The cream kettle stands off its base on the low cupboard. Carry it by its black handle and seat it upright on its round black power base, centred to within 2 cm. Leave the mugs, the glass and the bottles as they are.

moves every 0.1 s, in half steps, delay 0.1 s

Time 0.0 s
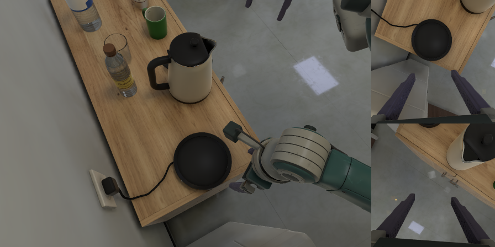C568 R551614376498600491418504557080e590572419 L531632275492599511554495584080e587574247

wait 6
Le500496503
Le500496503
L500500500500500500487e500498503
L503500509504500502500e504508496
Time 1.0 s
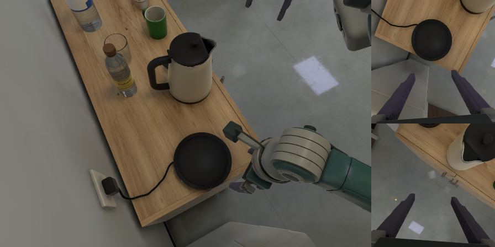C568 R551614376498600491418504557080e590572419 L531632275492599511554495584072e587573247

L508496523508498506500e514520492
L511494544515496510500
Re499500501 L510492561524496514500e521572497
L502490572529494517500e518580502
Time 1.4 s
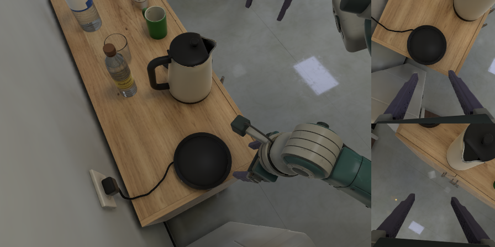C568 R551614376498600491418504557080e590572419 L533631281486597519552491585067e591578246

L489488597537496520500e508580509
L475486614540496520500
L460482595536494518500
L449480577533494518500
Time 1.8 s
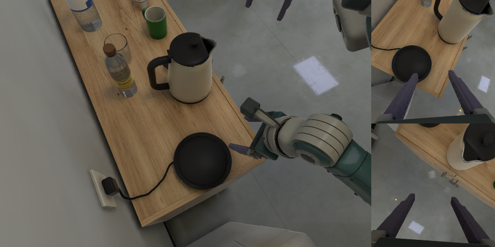C568 R551614376498600491418504557080e590572419 L530629299474588539551478583067e592588247

L441478571533494518500e476504512
L430474568532494517500e467536526
L421470568532494517500
L415464568532496517500
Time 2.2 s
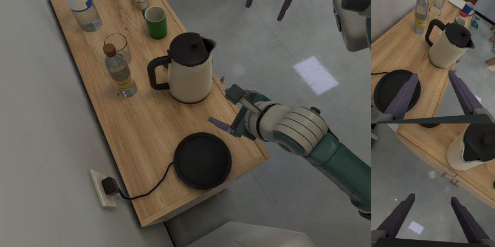C568 R551614376498600491418503557080e590572419 L517624314463573557551465578067e586591250

L411460563533496515500
L412454555533494515500
L413450548531494515500
L416444542529496514500
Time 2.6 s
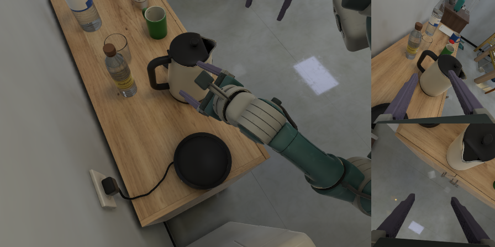C568 R551614376498600491418503557080e590572419 L498614330454551573554451569067e573602266

L427442535525496512500
L440446526521496511500
L454458515515496508500
L471472507510496505500
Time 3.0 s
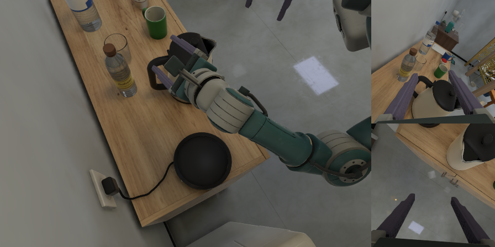C568 R551614376498600491418503557080e590572419 L485603337450536579557445561067e565600276

hold
L496498498
hold
hold
hold
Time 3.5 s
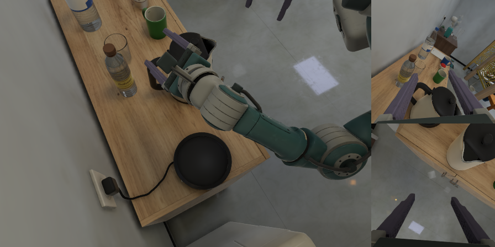C568 R551614376498600491418504557080e590572419 L483601337449535579557445561067e564600277

hold
R500506500 L500506500
R500516500e500514500 L500516500e501518501
R500528500e500528500 L500528500e499532501
R500538500e500540500 L501540499e500542500
R500546500e500546500 L501548499e501544499
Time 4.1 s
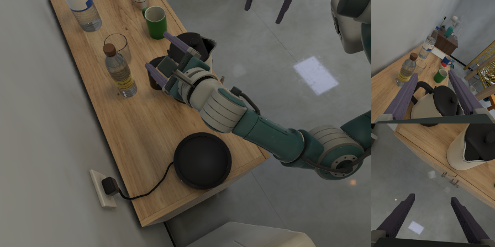C568 R551618376498600491418504557080e590575419 L483604337449535579557445561067e564603277

R500554500e501548501 L500554500e503548500
R500552500e501548501 L500552500e501548501
R500546500e500546500 L500546500e500544500
R500538500e500540500 L500538500e500540500
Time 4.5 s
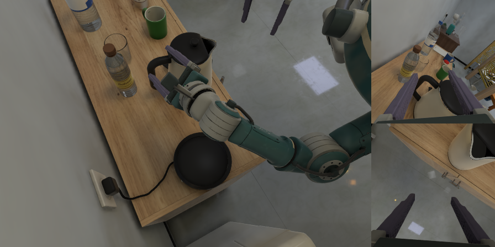C568 R551629376498600491418504557080e590586420 L483615337449535579557445561067e565613277

R500540500e500540500 L500538500e500540500
R500538500e500538500 L499538501e499540501
R500544500e500542500 L500544500e500542500
R500542500e500542500 L500542500e500542500
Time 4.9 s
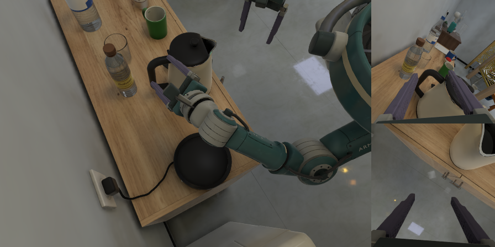C568 R551637376498600491418504557080e590594420 L483624337449535579557445561067e565622277

R500540500e500542500 L500540500e500542500
R500540500e500542500 L500542500e500542500
R500542500e500542500 L500542500e500542500
R500542500e500542500 L500540500e500542500
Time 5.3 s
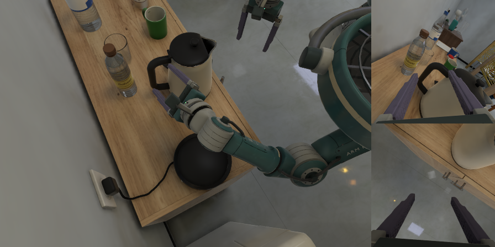C568 R551646376498600491418504557080e590603420 L483633337449535579557445561067e565631277

R500540500e500542500 L500540500e500542500
R500542500e500542500 L500544500e500542500
R500538500e500538500 L500538500e500538500
R500530500e500534500 L500530500e497536500
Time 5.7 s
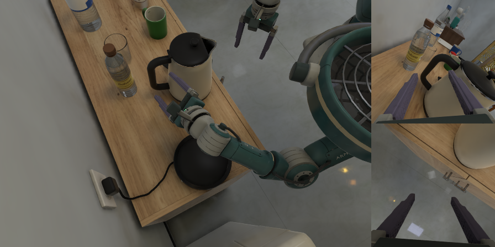C568 R551656376498600491418504557080e590614420 L483643337449535579557445561067e565642277

R500518500e499524499 L500518500e497526500
L500506500e499510499
hold
hold
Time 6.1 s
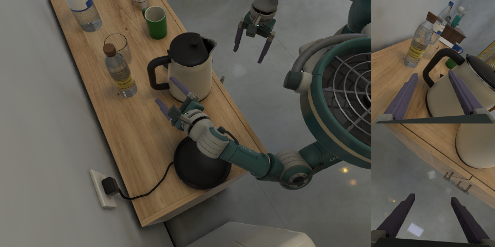C568 R551659376498600490418504557080e590617419 L483646337449535579557445561067e564645277

hold
L491508511
L484512523
L476514536
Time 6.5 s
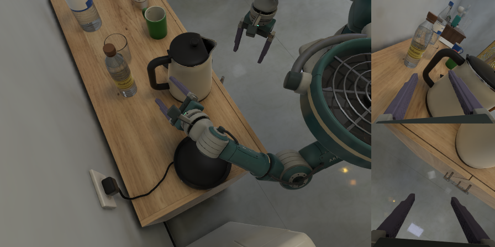C568 R551659376498600491418504557080e590617419 L483647338449535579557445561067e564645278

L470518541503500500500
L467520544
L470520544
L469520543
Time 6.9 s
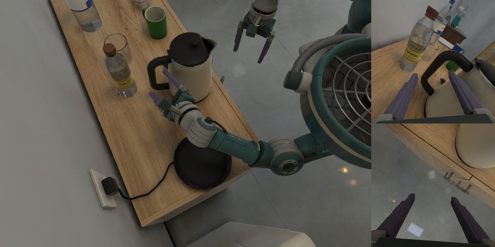C568 R551659376498600491418504557080e590617419 L477650346449534580557444560067e560644287

L467520541500498500460
L473516536500498500460
L481512526499498499460
L490508512
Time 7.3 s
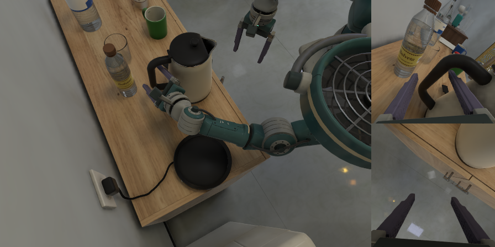C568 R551659376498600491418503557080e590617419 L471654355449533579557444560067e556638298

hold
L500500500500500500460
L500500500500500500460
L500500500500500500490
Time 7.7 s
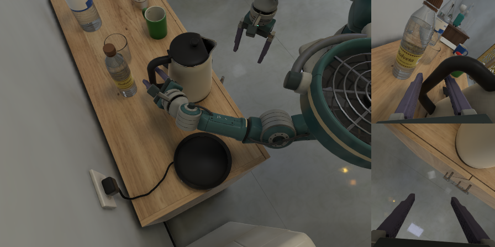C568 R551659376498600491418504557080e590617419 L470655357449534579556444561044e555636301

L500500500501500499490
L501500501503500497490
hold
hold
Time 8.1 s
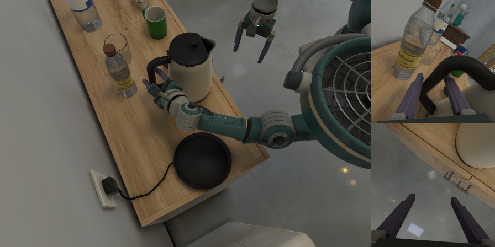C568 R551659376498600491418504557080e590617419 L470655357448534579557445561043e556636301

hold
hold
L501486499
L501470499
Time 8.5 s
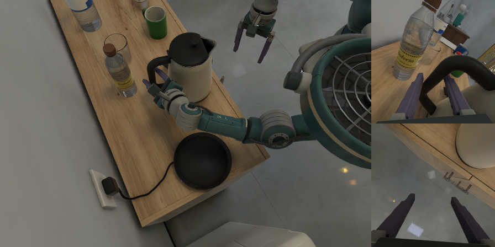C568 R551659376498600491418504557080e590617419 L470655357448534579557445561043e556636301

L500450500
L497438503
L499438501
L500450500
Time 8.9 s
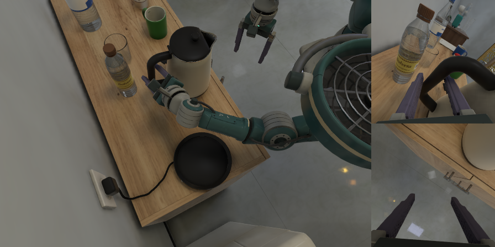C568 R552659376498600491418504557080e590617419 L470647357448534578558447562043e555633299

L501470499
hold
hold
hold
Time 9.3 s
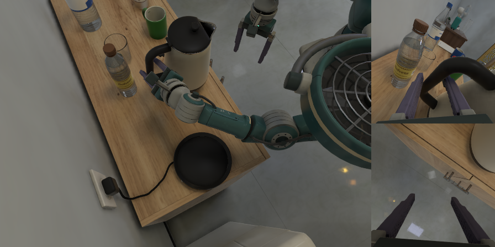C568 R552660376498600491418504557080e590617419 L470643357448534578558447562043e555632299

L500492500506500489500
L500492500508500488500
L500492492508498488500
L504496477506492489500
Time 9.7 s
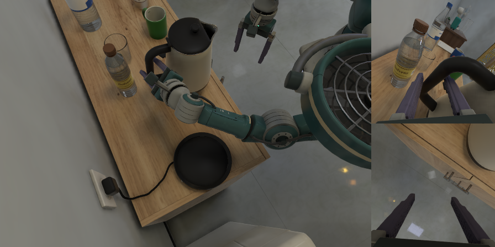C568 R552660376498600491418504557080e590617419 L470642356448534579557445561043e554632299

L509498456502486490500
L514498438502482490500
L516496420503476489500
L521496405502472487500e538532424
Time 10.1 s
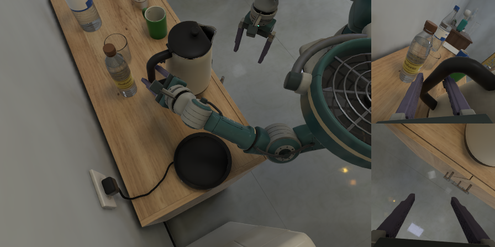C568 R552660376498600490418504557080e590617419 L472643346440536572549446568043e559639286

L525496398502468487500e545526422
L529496394503466486500e548512420
L532494394505466487500
L532494394503466489500
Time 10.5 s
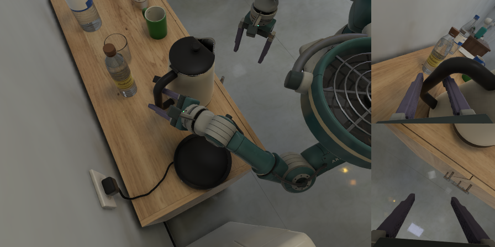C568 R552660376498600490418504557080e590617419 L477644327428541557532447578043e565643273

L534494392505464490500
L538496394506464492500
L539494398507464493500
L539494404507466496500e568482447
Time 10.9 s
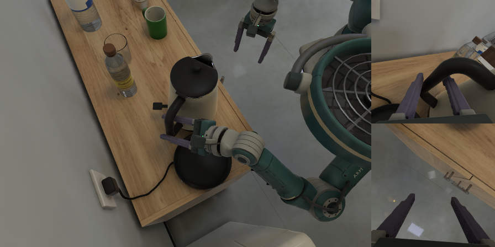C568 R552660376498600490418504557080e590617419 L485645302417545534506448585043e581638254

L539492409507468496500e559510470
L542496407509466495500e554536485
L545496401510462496500e553550495
L546496400509462497500e554544496
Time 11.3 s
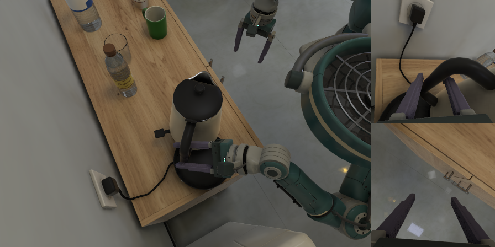C568 R552660376498600491418504557080e590617419 L493645285412546516489449585043e589640250

L544496407509464497500e548538499
L538496421509468497500e538534503
L532496438510474499500e531530504
L524494453508480500500e525524504
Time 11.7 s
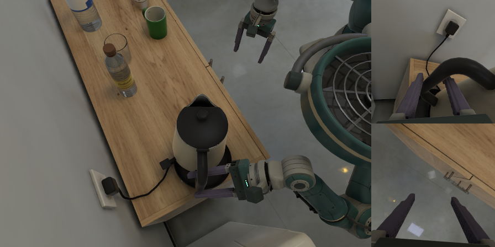C568 R552660376498600491418504557080e590617419 L504646265412547492466450580043e599648250

L515494467508484500500e518520502
L505494482e513512502
L499492493e508512500
Le510508502
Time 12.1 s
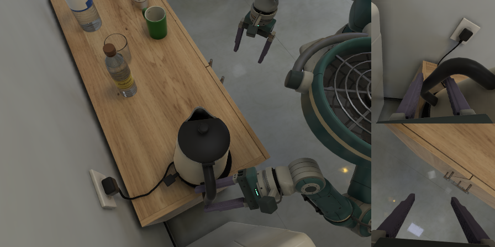C568 R552660376498600491418504557080e590617419 L507646260413547484460451577043e601650251

L499492499513500505500e508510500
L497494500514500506500e508508500
hold
L497492500511498503500
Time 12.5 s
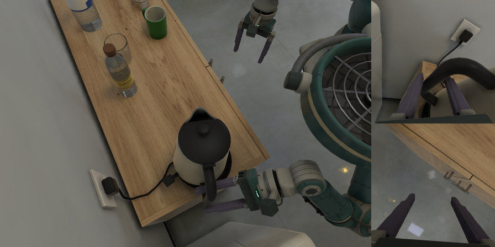C568 R552660376498600491418504557080e590617419 L507646259412546486461448576043e602650250

L499492501511500503500
L499492501513500505500
hold
hold
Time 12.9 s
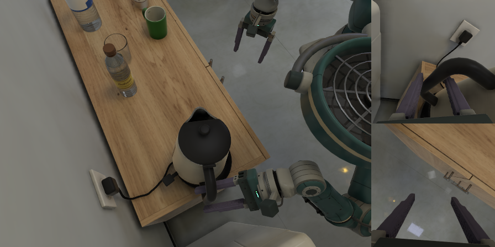C568 R552660376498600491418504557080e590617419 L507646259412545486461447575043e602651251

hold
hold
L496492501
hold
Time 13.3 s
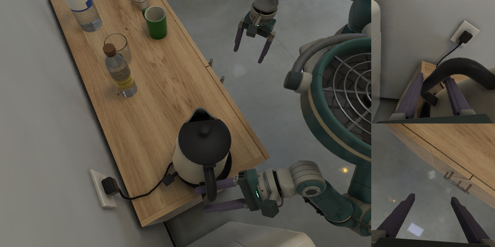C568 R552660376498600491418504557080e590617419 L507646259412545486461447575043e602651251

L496490501
L497492500
hold
hold
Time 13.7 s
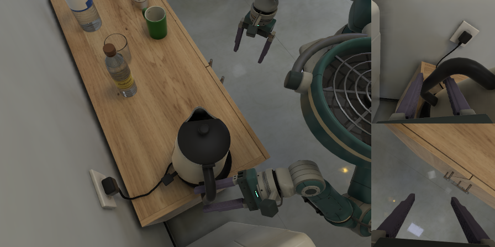C568 R552660376498600491418504557080e590617419 L506645259412545486461447575043e601650251

L504498502508502500500
L514506503506504497500
L517514503504504496500
L511514503
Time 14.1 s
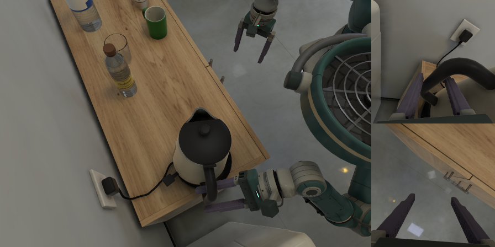C568 R552660376498600491418504557080e590617419 L508647259412546486461449576043e603651251

L501512501
L499510501
L497506500
hold
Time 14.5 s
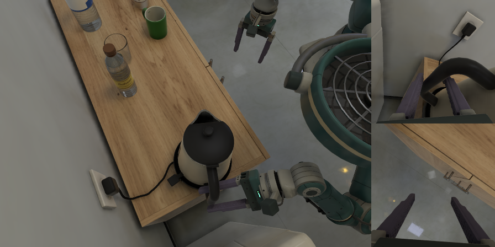C568 R552660376498600491418504557080e590617419 L509651260413547486461450577043e605653252

L499496501508500500500
hold
L499494501507500502523
L497500500497500500500
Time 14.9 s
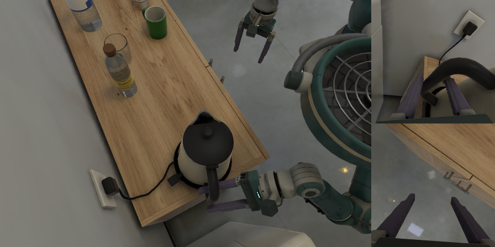C568 R552660376498600491418504557080e590617419 L509651260413548487461449577043e605654252

hold
hold
hold
hold
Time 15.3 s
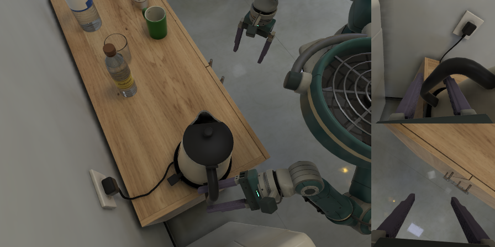C568 R551659376498600491418504557080e590617419 L509651260413547486461451578054e605653252

hold
hold
hold
L508496503
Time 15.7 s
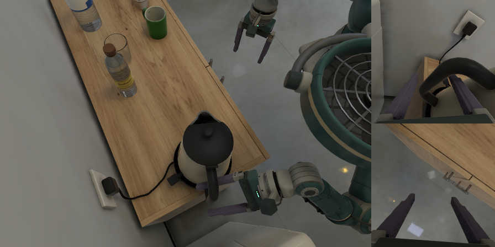C568 R551660376498600491418504557080e590617419 L509651260413547486461450578066e605653252

L521492505500502500500
L537486507500506500500
L551482510500510500500
L563484515500516500500
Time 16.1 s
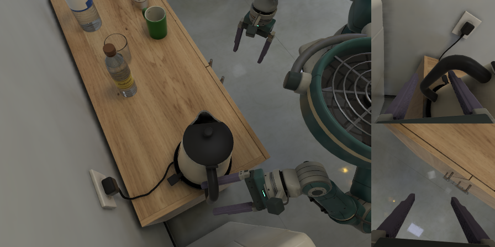C568 R551660376498600491418504557080e590617419 L513650261413547488462450578066e608655252

L569490518499524499500
L569496518500528497500
L559498516500526500500e553512516
L548500513500522500500
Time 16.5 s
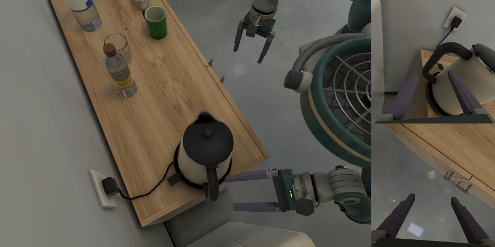C568 R551660376498600491418504557080e590617419 L527647264412547501475450583066e618659255

L534502510500516500500
L520500506
L508500503500504500500
hold
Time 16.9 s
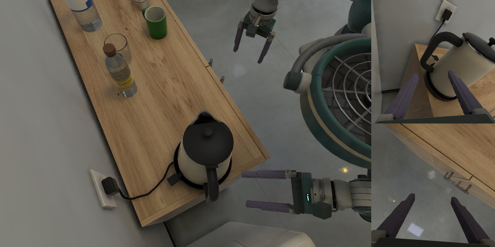C568 R551660376498600491418504557080e590617419 L535647266413547512485450585066e625660258

hold
hold
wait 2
L501502499
hold
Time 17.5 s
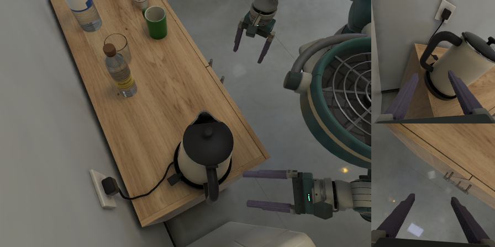C568 R551659376498600491418504557080e590617419 L535647266413547512485451586066e625660258

hold
hold
hold
hold
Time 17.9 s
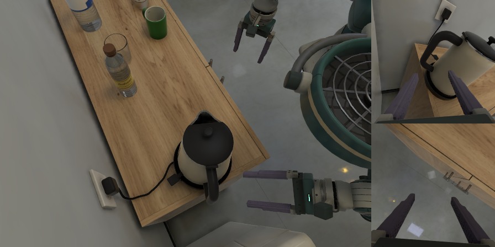C568 R551659376498600491418504557080e590617419 L535647266413547512485450586066e625660258

hold
hold
hold
hold
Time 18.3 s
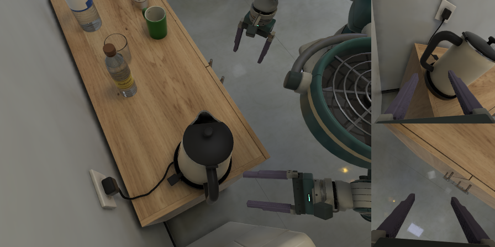C568 R551659376498600491418504557080e590617419 L535647266413547512485450586066e625660258

done
